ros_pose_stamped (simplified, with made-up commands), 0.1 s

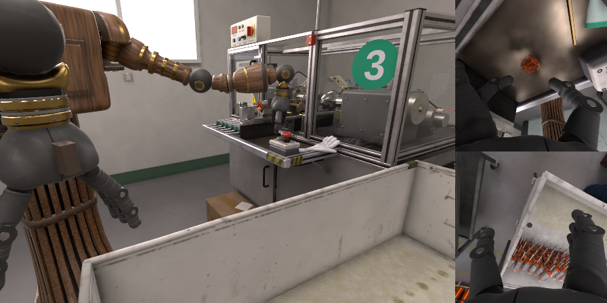R 698 -236 1007, 0 0 -100, 0 100 0, 126, tips 0 -75 145, 23 74 147, 0 74 147, -23 74 147. L 570 645 960, -11 -1 -99, 39 -92 -3, 57, tips 0 38 135, 23 -102 129, 0 -36 137, -23 -102 129. Camera 1012 -331 1198, -56 77 -30, 81 58 -3
right_pose: {position: {x: 0.6985, y: -0.2364, z: 1.0068}, orientation: {x: 0.000, y: -1.000, z: 0.000, w: 0.000}}
right_gripper: {position: 0.1261}
right_thumb: {thumb_x: 0.0000, thumb_y: -0.0753, thumb_z: 0.1451}
right_index: {index_x: 0.0230, index_y: 0.0736, index_z: 0.1467}
right_middle: {middle_x: 0.0000, middle_y: 0.0736, middle_z: 0.1467}
right_ring: {ring_x: -0.0230, ring_y: 0.0736, ring_z: 0.1467}
left_pose: {position: {x: 0.5701, y: 0.6449, z: 0.9604}, orientation: {x: -0.978, y: -0.201, z: 0.054, w: 0.005}}
left_gripper: {position: 0.0569}
left_thumb: {thumb_x: 0.0000, thumb_y: 0.0382, thumb_z: 0.1355}
left_index: {index_x: 0.0230, index_y: -0.1024, index_z: 0.1291}
left_middle: {middle_x: 0.0000, middle_y: -0.0364, middle_z: 0.1371}
left_ring: {ring_x: -0.0230, ring_y: -0.1024, ring_z: 0.1291}

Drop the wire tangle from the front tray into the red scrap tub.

right_pose: {position: {x: 0.6987, y: -0.2363, z: 1.0065}, orientation: {x: 0.000, y: -1.000, z: 0.000, w: 0.000}}
left_pose: {position: {x: 0.5665, y: 0.6461, z: 0.9318}, orientation: {x: -0.978, y: -0.200, z: 0.054, w: 0.005}}
left_gripper: {position: 0.0571}
left_thumb: {thumb_x: 0.0000, thumb_y: 0.0385, thumb_z: 0.1357}
left_index: {index_x: 0.0230, index_y: -0.1027, index_z: 0.1287}
left_middle: {middle_x: 0.0000, middle_y: -0.0366, middle_z: 0.1372}
left_ring: {ring_x: -0.0230, ring_y: -0.1027, ring_z: 0.1287}
